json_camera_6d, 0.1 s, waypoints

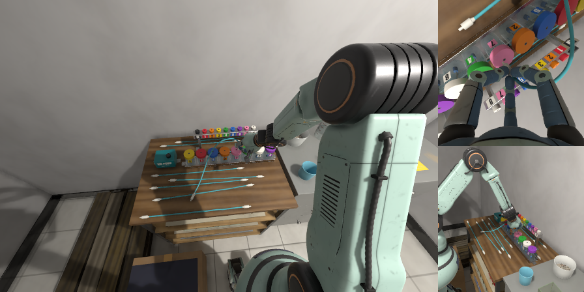R 109 0 780, -40 16 90, -51 -86 -8, 5, tips 0 -13 147, 9 3 143, -9 3 143. Base. Head -6 50. Camera 1552, 0 -64 -77
{"arm": {"position": [0.109, 0.000, 0.780], "rotation": [-0.760, 0.494, -0.423, -0.513, -0.855, -0.078], "gripper": 0.005, "thumb": [0.000, -0.013, 0.147], "index": [0.009, 0.003, 0.143], "middle": [-0.009, 0.003, 0.143]}, "base": [0.000, 0.000, 0.000], "head": [-0.105, 0.872]}

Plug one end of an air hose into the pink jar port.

{"arm": {"position": [0.102, -0.004, 0.789], "rotation": [-0.760, 0.494, -0.423, -0.510, -0.856, -0.084], "gripper": 0.000, "thumb": [0.000, -0.007, 0.144], "index": [-0.009, -0.002, 0.132], "middle": [0.009, -0.002, 0.131]}, "base": [0.000, 0.000, 0.000], "head": [-0.117, 0.871]}
